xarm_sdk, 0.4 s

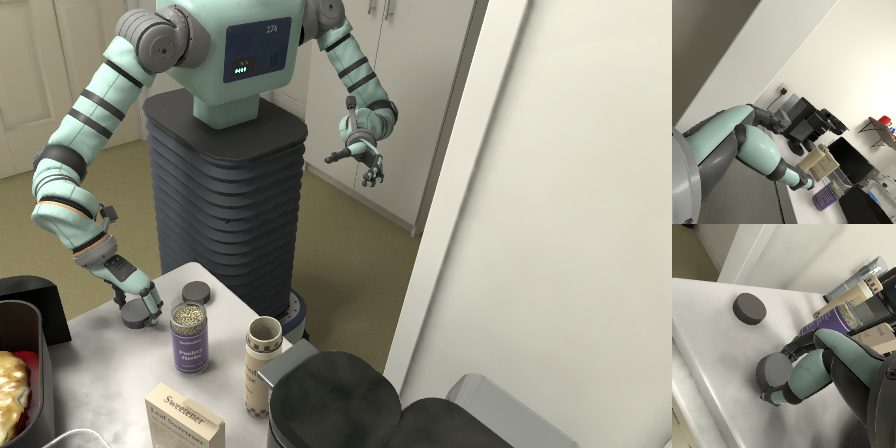R 411 -510 867, 0 0 -100, 94 34 0, 44, tips 13 9 104, 18 66 105, 3 66 105. L 498 -116 1047, 9 -100 0, -100 -9 0, 74, tips 13 4 104, 18 -82 105, 3 -83 105. Camera 999 -772 1526, -49 64 -59, 73 68 12
right.set_servo_cartesian([411.2, -510.0, 867.0, 180.0, 0.1, 110.0])
right.set_gripper_position(468)
right.move_thumb(12.7, 9.0, 104.5)
right.move_index(18.1, 66.3, 105.0)
right.move_middle(3.5, 65.6, 105.4)
left.set_servo_cartesian([498.1, -115.7, 1047.4, -168.3, -89.8, -96.4])
left.set_gripper_position(782)
left.move_thumb(12.8, 4.2, 104.3)
left.move_index(17.7, -82.5, 105.1)
left.move_middle(3.4, -82.7, 105.2)

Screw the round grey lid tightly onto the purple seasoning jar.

right.set_servo_cartesian([423.1, -508.7, 932.8, 177.7, -0.6, 119.1])
right.set_gripper_position(311)
right.move_thumb(12.9, 16.5, 104.3)
right.move_index(17.9, 61.2, 105.0)
right.move_middle(3.4, 62.2, 104.3)
left.set_gripper_position(781)
left.move_thumb(12.9, 4.5, 104.2)
left.move_middle(3.5, -82.2, 105.2)
